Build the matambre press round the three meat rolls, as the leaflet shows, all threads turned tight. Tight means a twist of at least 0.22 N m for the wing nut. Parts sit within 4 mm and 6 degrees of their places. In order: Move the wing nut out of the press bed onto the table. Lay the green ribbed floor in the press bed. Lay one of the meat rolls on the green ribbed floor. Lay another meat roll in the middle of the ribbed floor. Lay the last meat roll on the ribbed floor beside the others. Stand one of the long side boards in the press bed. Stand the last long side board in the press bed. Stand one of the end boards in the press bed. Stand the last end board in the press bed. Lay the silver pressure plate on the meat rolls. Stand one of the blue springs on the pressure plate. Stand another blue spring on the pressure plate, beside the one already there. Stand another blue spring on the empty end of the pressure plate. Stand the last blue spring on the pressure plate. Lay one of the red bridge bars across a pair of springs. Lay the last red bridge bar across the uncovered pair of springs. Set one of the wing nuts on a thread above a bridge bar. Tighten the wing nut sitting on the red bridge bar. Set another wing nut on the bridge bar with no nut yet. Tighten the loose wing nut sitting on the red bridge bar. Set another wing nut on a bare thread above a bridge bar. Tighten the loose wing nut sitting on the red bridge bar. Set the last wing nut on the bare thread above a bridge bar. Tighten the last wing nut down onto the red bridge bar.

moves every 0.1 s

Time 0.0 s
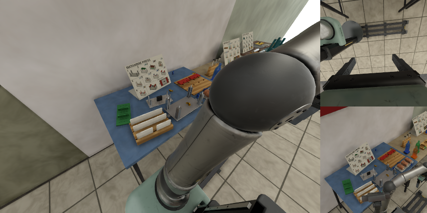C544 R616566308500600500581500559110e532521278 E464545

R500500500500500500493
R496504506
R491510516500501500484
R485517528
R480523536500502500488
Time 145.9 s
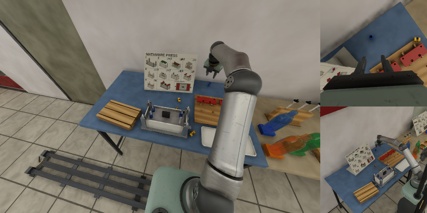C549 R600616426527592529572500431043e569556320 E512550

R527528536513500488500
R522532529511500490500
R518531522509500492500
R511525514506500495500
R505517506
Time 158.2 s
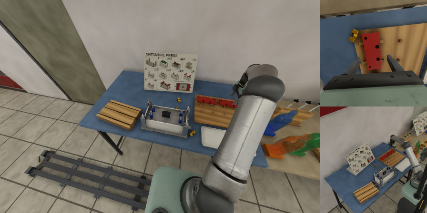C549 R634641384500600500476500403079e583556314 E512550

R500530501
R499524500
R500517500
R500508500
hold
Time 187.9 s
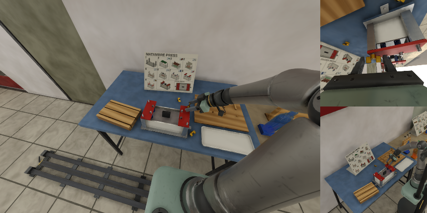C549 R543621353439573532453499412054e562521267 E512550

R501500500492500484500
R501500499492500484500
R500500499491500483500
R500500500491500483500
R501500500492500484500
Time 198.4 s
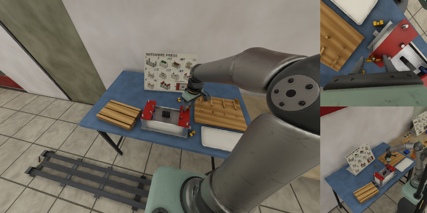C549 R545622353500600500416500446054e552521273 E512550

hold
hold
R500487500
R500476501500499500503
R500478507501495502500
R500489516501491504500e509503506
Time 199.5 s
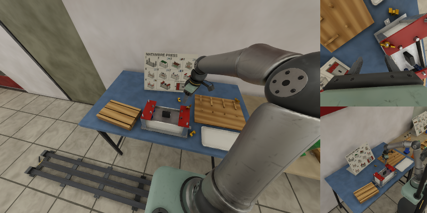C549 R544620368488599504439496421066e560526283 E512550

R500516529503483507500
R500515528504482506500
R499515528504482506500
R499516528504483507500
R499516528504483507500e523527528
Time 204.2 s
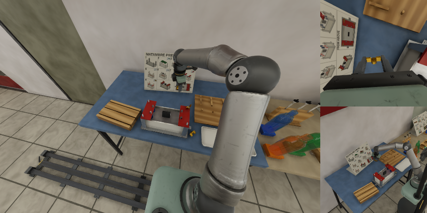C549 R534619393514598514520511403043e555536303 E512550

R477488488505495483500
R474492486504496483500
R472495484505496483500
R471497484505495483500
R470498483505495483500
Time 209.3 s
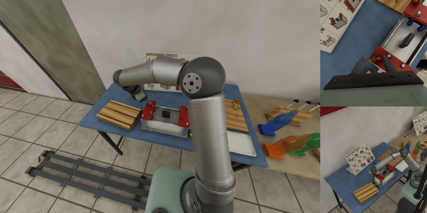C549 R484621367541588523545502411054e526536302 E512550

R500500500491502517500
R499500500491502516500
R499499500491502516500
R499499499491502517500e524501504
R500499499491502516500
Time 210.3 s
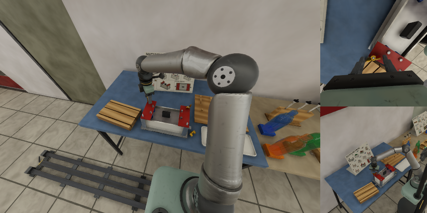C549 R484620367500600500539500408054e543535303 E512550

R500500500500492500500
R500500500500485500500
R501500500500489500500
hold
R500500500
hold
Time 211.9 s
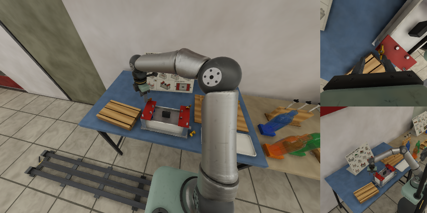C549 R475620370500600500552500415051e539539309 E512550

R493500518
R505500521
R515500519
R522500512
R525500503
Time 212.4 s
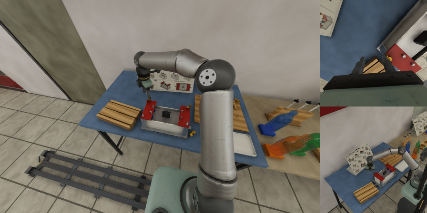C549 R481620378500600500552500415051e540543313 E512550

R520500492500500500500
R511500483
R501500479e506490488
R491499478e500494491
R481500484e493498497
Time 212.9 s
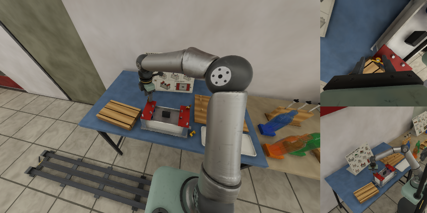C549 R482620369500600500552500415051e543538307 E512550

R475500491
R477500503
R484500513
R494500519
R505500521
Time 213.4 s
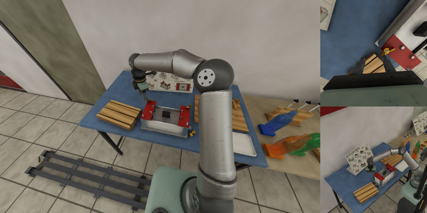C549 R475620374500600500552500415051e538542311 E512550

R516500519
R522500513
R524500502
R521500492
R511500484e511489488
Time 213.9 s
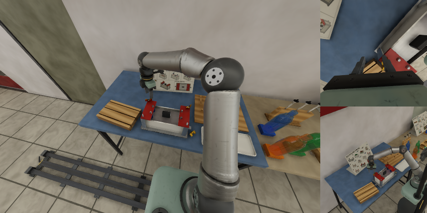C549 R485620376500600500552500414050e543541310 E512550

R501500479e506490488
R489500479e498493491
R480500483
R476500492
R477499502
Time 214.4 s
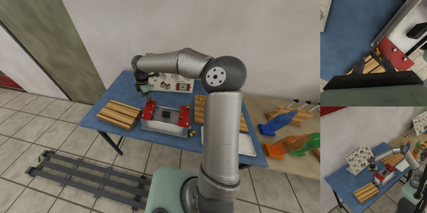C549 R477620369500600500552500415051e541538307 E512550

R485500513
R493500519
R505500521
R516500519
R522500512
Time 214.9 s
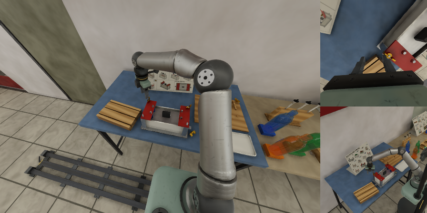C549 R478620378500600500552500414051e538543313 E512550

R525501504
R520500492e515491491
R511500483
R501499479
R490499479
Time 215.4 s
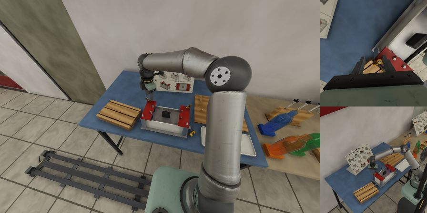C549 R484620372500600501552501414050e544539308 E512550

R481500484
R475500491
R477500502
R484500512
R495500519
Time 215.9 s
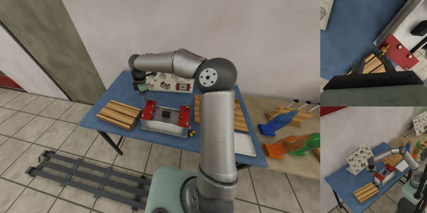C549 R474620372500600500552500415051e538541310 E512550

R505500522
R516500519e508507508
R522500513
R524501503
R520500492
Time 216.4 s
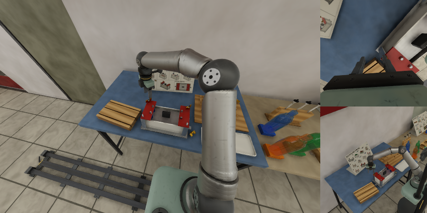C549 R483620377500600500552500414050e542542312 E512550

R511500483
R504500478
R503499480
R506499485
R500500490
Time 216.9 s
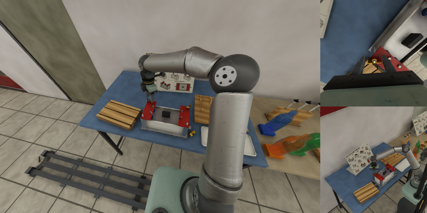C549 R486620368500600500552500415051e545536305 E512550

R491500492
R492500495
R497500498
hold
hold
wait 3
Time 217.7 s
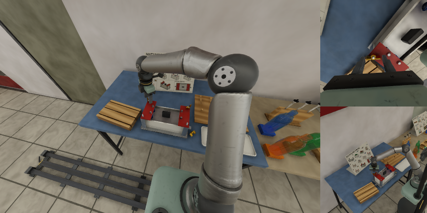C549 R484620367500600500552500415051e544536304 E512550

R500504500
R500508500500500500460
R500506500500500500460
R501503500500500500490
R501503500500500500490
R500503500500500500490
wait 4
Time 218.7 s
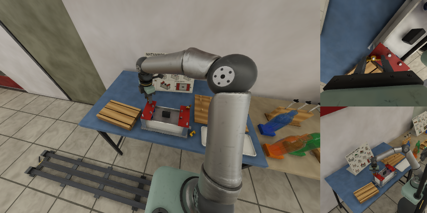C549 R484621367500600500552500415043e544536304 E512550

R501504500500516500500e499500500
R501504500500531500500e496498497
R501503500500532500500e494497496
R500503500500526500500
R500503500500519500500
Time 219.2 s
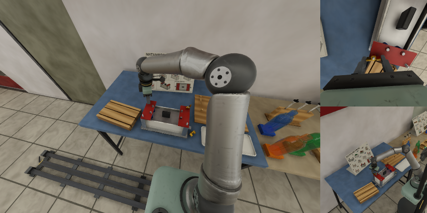C549 R484622367500600500510500401043e541535303 E512550

R501503500500513500500
hold
hold
R501503499500503500511
hold
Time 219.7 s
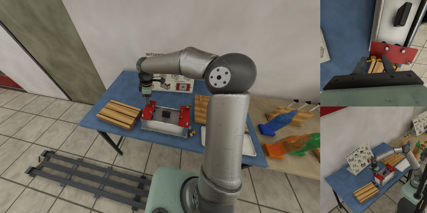C549 R484622367500600500503500400054e541535302 E512550

hold
R499500500
hold
hold
hold
R500487500
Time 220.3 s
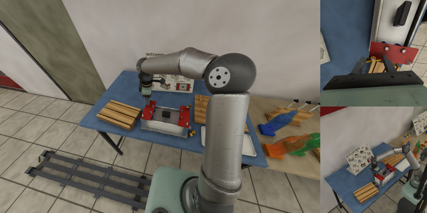C549 R484622367500600500501500400054e541535302 E512550

R500472500500500500512
R500459500500502500500
R502452500500504500505
R509452495500506500500e504490483
R519459489499508499500
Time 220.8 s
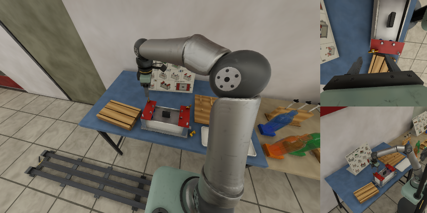C549 R485600366499600500496500400067e541530295 E512550

R532476482499509499500
R540491476500508500500
R546498473500508500500
R546500473500507500500
R546500473500507500500
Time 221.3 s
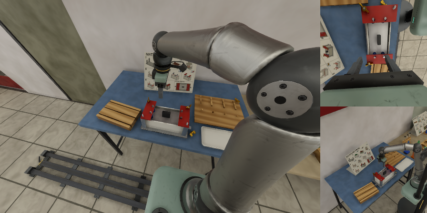C549 R507594353500600500480500402067e545521272 E512550

R546500473499507500500
R546500474499507500500
R545500474500508499500
R545500473500508499500
R546501473499507500500
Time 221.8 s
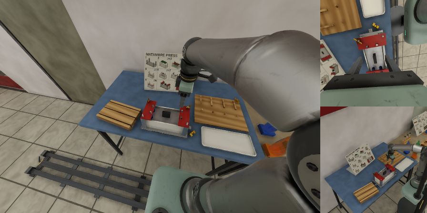C549 R532594338500600501466500406067e539518249 E512550

R546506474499507500500
R543513475500509499500
R534526480500510499500
R525538486499509500500
R514547493499508500500
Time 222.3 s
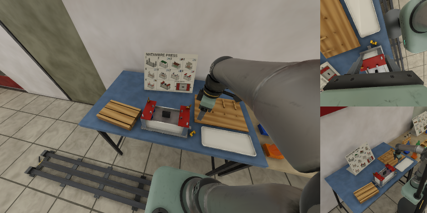C549 R553605326499600500452500413067e535518242 E512550

R505551497500508499500
R501553499500508499500
R500552500500507500500
R500548500500506500500
R499542500501505500500
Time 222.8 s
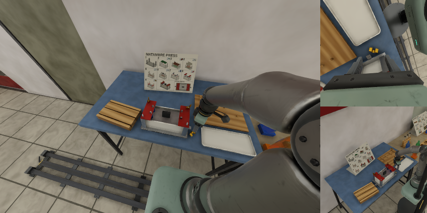C549 R554633325500600499440499420067e544518256 E512550

R499530500
R500518500
R500507500
R500502500
hold
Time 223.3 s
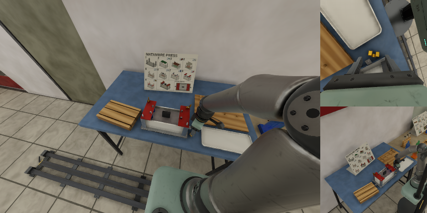C549 R554643325500600500438500422067e548519263 E512550

hold
hold
R500509500
R499518500
R499523500
R499523499
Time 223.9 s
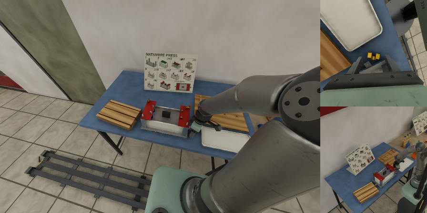C549 R554649325500600500438500421067e552520268 E512550

R500519500e513506518
R500514500
R500507500
hold
hold
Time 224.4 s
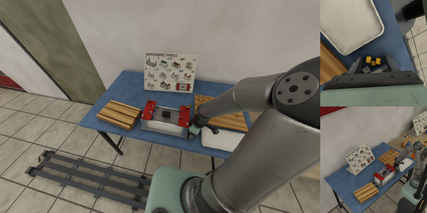C549 R553656325500600500438500422067e556522274 E512550

R500500500500500500460
R500500500500500500460
R500500500500500500460
R500500500500500500490
R500500500500500500490
R500500500500500500490
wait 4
R501487500
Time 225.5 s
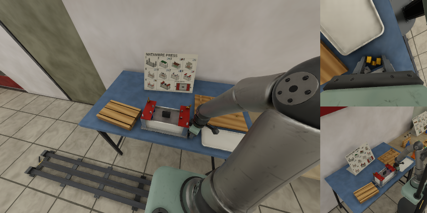C549 R553656325500600500438500422046e556522274 E512550

R501473500
R500460500
R500453500
R500448500
R499448501
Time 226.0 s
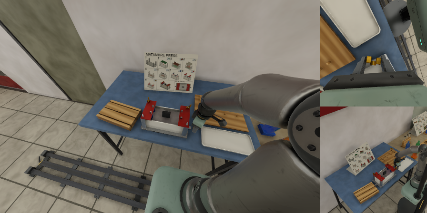C549 R554634325500600501438500422046e544518255 E512550

R498451508
R498456518
R496470533
R493485545
R492495551
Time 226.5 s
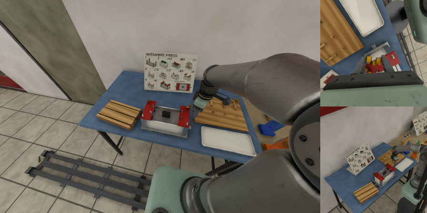C549 R552614338500600500438500422046e544518256 E512550

R492499552
R491500552
R491501552
R492505551
R492511549e515521547
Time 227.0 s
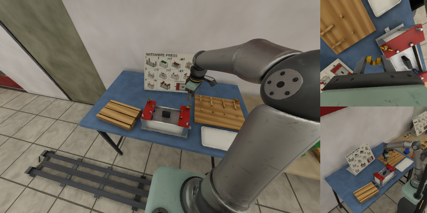C549 R547614367500600500438499422046e556525282 E512550

R493523542e512523544
R495535532e508522538
R497545519e506519530
R499550508e505516524
R500551502e504515520
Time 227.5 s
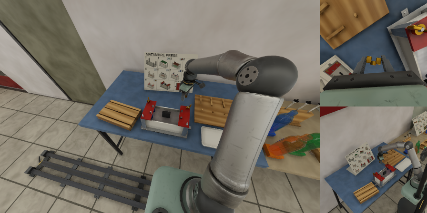C549 R545634382500600500438499422046e561536302 E512550

R500548500e503515518
R500539499e502513515
R500529499e502510512
R500521499
R500515500
